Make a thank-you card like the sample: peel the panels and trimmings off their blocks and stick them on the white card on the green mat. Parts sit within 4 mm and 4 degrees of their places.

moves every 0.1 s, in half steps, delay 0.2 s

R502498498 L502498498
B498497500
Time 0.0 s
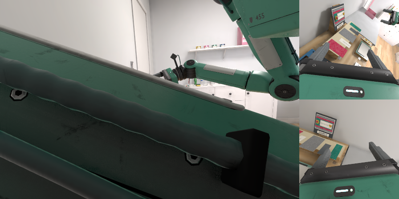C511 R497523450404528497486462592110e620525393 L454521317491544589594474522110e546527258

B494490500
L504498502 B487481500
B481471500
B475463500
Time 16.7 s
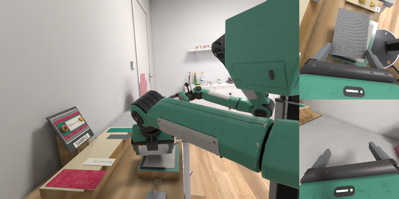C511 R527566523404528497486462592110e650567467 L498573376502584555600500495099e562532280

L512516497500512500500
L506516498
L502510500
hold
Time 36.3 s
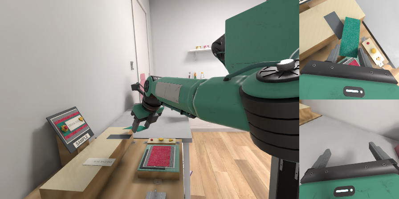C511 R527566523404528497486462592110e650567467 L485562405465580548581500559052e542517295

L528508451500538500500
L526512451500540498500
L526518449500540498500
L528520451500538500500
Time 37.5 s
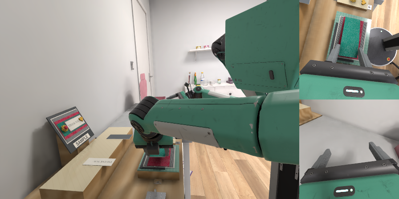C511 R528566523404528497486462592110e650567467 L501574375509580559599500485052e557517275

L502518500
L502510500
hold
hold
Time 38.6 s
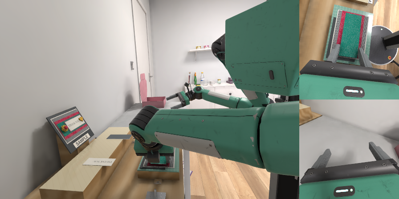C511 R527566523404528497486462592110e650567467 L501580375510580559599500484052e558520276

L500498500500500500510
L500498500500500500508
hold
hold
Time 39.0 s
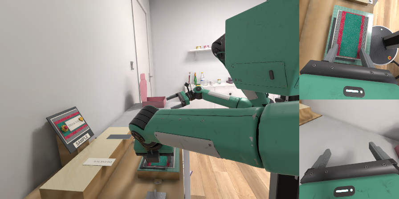C511 R527566523404528497486462592110e650567467 L501580375510580559599500484059e557520276

L506492504
L512484511
L525482523
L542490542
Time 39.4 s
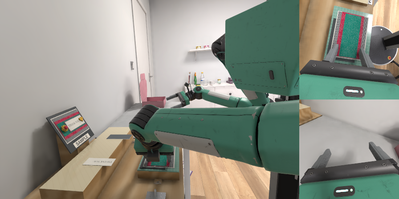C511 R527566523404528497486462592110e650567467 L501579376510580559599500484060e557519276

L548500548
L542506544
L527510529
L513514515
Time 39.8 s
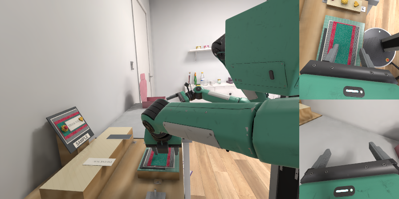C511 R528566523404528497486462592110e650567467 L509578384510580559599500484060e557520277

L504512504
hold
hold
L498488502500498500500e494488498
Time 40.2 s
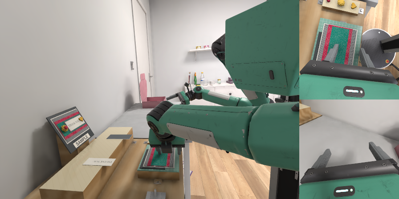C511 R528566523404528497486462592110e650567467 L511580387510580559599500484059e556521279

L494474506500494500500
L483468511500484500500
L477472517500474500500
L471478521500468500500
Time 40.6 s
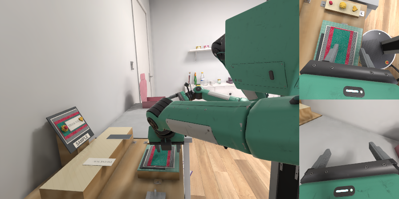C511 R527566523404528497486462592110e650567467 L510577388508580559599500487060e555520278

L467480523500466500500
L465480524500464500500
L465482524500462502500
L463482524500462502500
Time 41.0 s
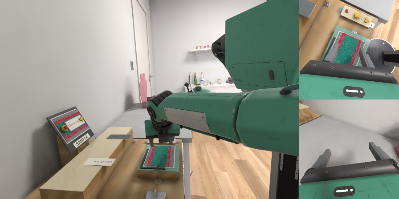C511 R527566523404528497486462592110e650567467 L503572392494580559599500511060e553518280

L465482522500462500500
L463482522500462500500
L465484522498462500500
L465486522498462500500
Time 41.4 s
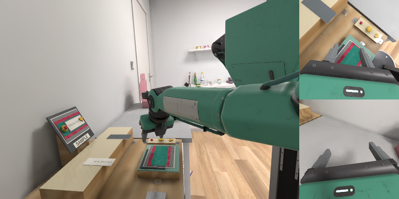C511 R527566523404528497486462592110e650567467 L495569397478580555593500538060e550518284

L465488522500460502500
L463492520500460502500
L465494520500462500500
L465494522500462500500
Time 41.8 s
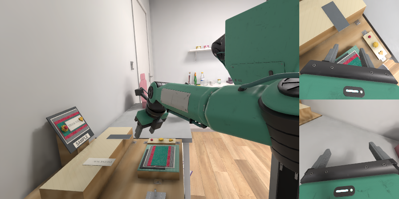C511 R527566523404528497486462592110e650567467 L487566402463580547578500562060e546520291

L467498521500462500500
L467500521500462502500
L467502519500460502500e482510555
L467504519500462502500
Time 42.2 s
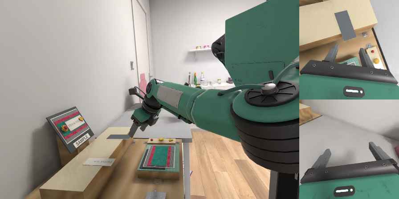C511 R527566524404528497486462592110e650567467 L479566407452581535558499581060e542524301

L467504519500462500500
L471502517500464500500
L475500515498468502500
L481502511498476502500
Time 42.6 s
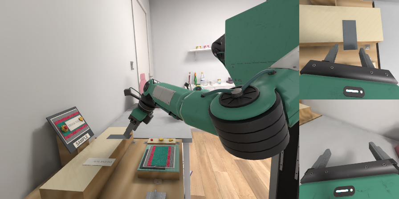C511 R527566524404528497486463592110e650567467 L472567411444581520533499594060e539526313

L488500507500484500500
L494498502500492500500
hold
L502498498
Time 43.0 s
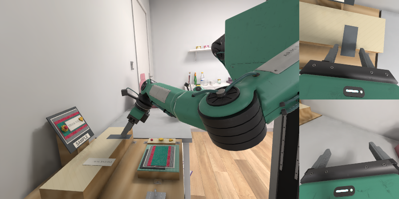C511 R527566524404528497486463592110e650567467 L468568413442581510517500598060e537528322

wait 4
L502498496
hold
L502498498
hold
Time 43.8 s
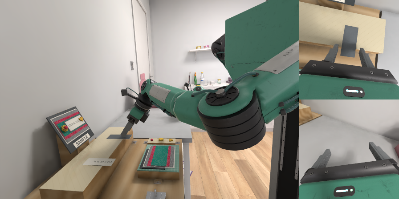C511 R527566524404528497486463592110e650567467 L468568413442581510517500599060e536528322

hold
L502510500
L504520500502498500500
L504522498
L502518498
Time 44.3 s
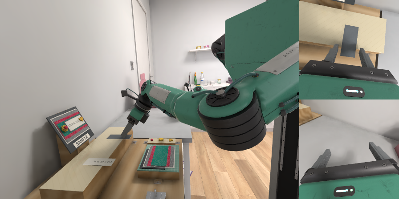C511 R527566524404528497486463592110e650567467 L468569413442581510517500599060e537528323

hold
hold
hold
L502498498500500500483
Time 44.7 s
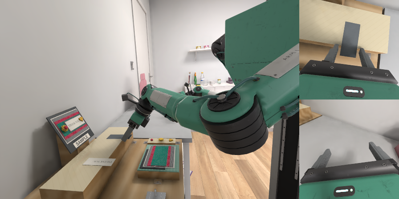C511 R527566524404528497486463592110e650567467 L468573413442581510516500599060e538530323

hold
hold
hold
hold
hold
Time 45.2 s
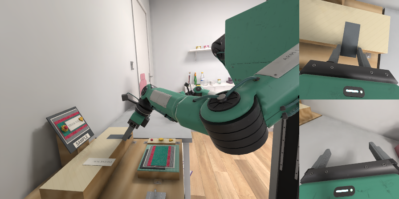C511 R527566524404528497486463592110e650567467 L468573413442581510516500599045e538530323

L504486496500504500500
L508476494500510500500
L515474489500518500500
L521480483498526500500
L525486477498532500500
L527488477500536498500
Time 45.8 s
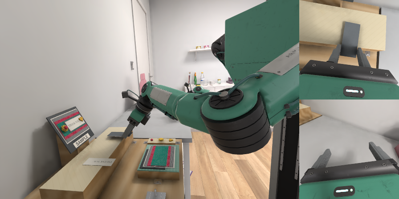C511 R527566524404528497486463592110e650567467 L469569412443581514524500597045e538528319

L529492475500536498500
L529494475498538498500
L529498477498538498500
L529498477498536498500
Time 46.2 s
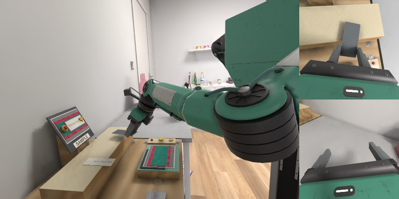C511 R527566523404528497486462592110e650567467 L474567408448581527547501588045e540525308

L529500475500536500500
L529500475500538500500e512476454
L531502475498538498500
L529500475498538498500
